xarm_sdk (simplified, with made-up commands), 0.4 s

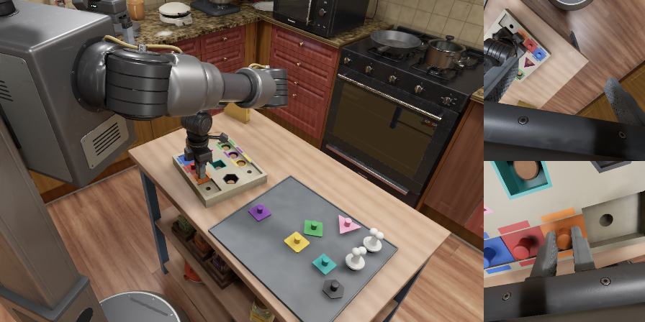R 409 -166 52, 0 0 -100, -61 -79 0, 19. L 315 15 490, 0 0 -100, 0 100 0, 110. Base. Camera -353 -615 832, 72 28 -64, 38 -92 2
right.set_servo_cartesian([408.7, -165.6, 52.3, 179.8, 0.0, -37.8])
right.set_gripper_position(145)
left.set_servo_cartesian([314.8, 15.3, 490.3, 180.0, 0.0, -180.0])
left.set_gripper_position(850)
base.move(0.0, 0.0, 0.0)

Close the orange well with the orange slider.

right.set_servo_cartesian([408.9, -165.7, 53.1, 179.8, 0.0, -37.8])
right.set_gripper_position(264)
left.set_servo_cartesian([314.8, 15.2, 490.4, 180.0, 0.0, -180.0])
